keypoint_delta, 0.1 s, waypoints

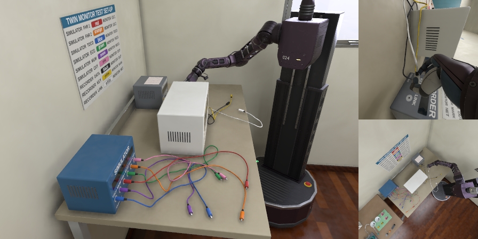R 7 586 1399, -74 68 -1, -3 -5 -100, 3, tips 18 28 91, 15 48 92, 6 38 52, -9 36 47, -18 35 42. Base. Camera 666, -2 49 87, 100 4 0

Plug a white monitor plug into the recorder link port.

R444524500502500509499500518t500521487i504481486m500500500r500500499l501499501 B500500500
